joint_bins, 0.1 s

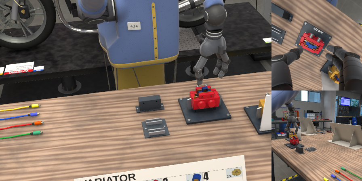R joints 130 3 -108 96 -70 38 70, 670 180 166, 0 -1 -100, -40 91 -1, 75, tips 0 -57 177, 15 41 178, -15 41 178. Torso joints 648. Camera 1875 -270 1034, -80 9 -59, 16 99 -6

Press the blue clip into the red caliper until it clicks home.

133 127 124 127 132 133 128 105 128 128 127 128 128 128 128 128 128 127
